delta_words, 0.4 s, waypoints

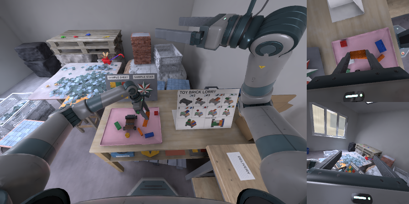R 61 81 416, -76 7 64, 64 -9 77, 128. L -46 616 445, 33 94 -2, -6 0 -100, 62. Head 0 47. Camera 710, 0 74 68, 100 0 0

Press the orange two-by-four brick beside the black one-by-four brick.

R right 0 tipaway 0 L left 43 up 15 away 9 ccw 39 close 10
